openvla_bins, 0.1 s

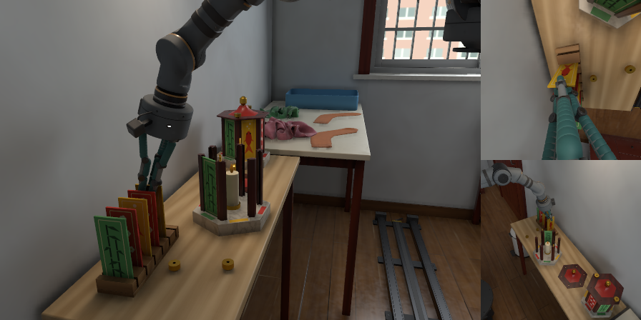R -198 63 804, -29 88 37, 91 15 38, 11. Base. Camera 1214, -1 -95 -31

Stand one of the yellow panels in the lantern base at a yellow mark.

128 123 127 128 128 128 16 128 128 128
